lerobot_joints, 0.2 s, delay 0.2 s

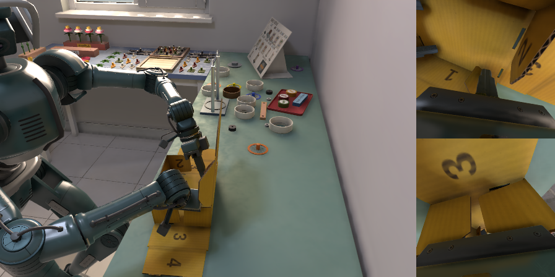R joints 67 30 -69 79 98 -74 -52, 521 -55 779, -6 57 -82, -100 -7 3, 70. L joints 75 35 -80 97 -114 71 -111, 548 91 788, 37 -23 -90, -7 96 -28, 0. Torso joints 253. Base. Camera 721 -722 1415, -16 84 -51, 98 19 0
{"right_j1.pos": 67.4, "right_j2.pos": 30.4, "right_j3.pos": -68.7, "right_j4.pos": 79.3, "right_j5.pos": 97.6, "right_j6.pos": -73.9, "right_j7.pos": -52.2, "right_grip.pos": 64, "left_j1.pos": 75.2, "left_j2.pos": 34.9, "left_j3.pos": -79.7, "left_j4.pos": 96.6, "left_j5.pos": -114.2, "left_j6.pos": 70.5, "left_j7.pos": -110.7, "left_grip.pos": 0, "t1.pos": 252.5, "forward.pos": 0.0, "left.pos": 0.0, "turn_left.pos": 0.0}

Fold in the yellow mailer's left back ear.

{"right_j1.pos": 66.1, "right_j2.pos": 29.6, "right_j3.pos": -68.8, "right_j4.pos": 76.8, "right_j5.pos": 98.6, "right_j6.pos": -73.9, "right_j7.pos": -53.8, "right_grip.pos": 64, "left_j1.pos": 77.1, "left_j2.pos": 29.2, "left_j3.pos": -81.0, "left_j4.pos": 89.2, "left_j5.pos": -114.1, "left_j6.pos": 73.0, "left_j7.pos": -113.4, "left_grip.pos": 0, "t1.pos": 251.7, "forward.pos": 0.0, "left.pos": 0.0, "turn_left.pos": 0.0}
